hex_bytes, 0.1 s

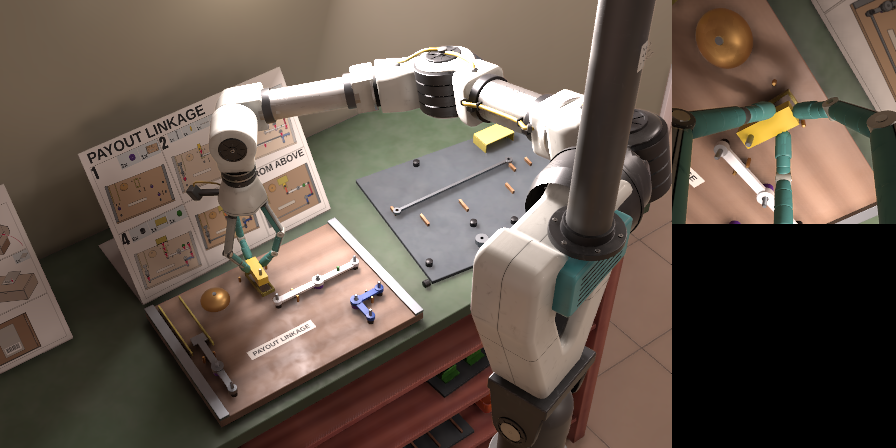R -211 1331 1281, 0 100 -1, 52 1 85, 20, tips 0 -16 200, 13 8 199, -16 8 199. Base. Camera 1395, -3 70 72, 100 4 0

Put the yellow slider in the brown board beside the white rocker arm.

7FE8028047F58067FBF97800800800800800800800800800800800800
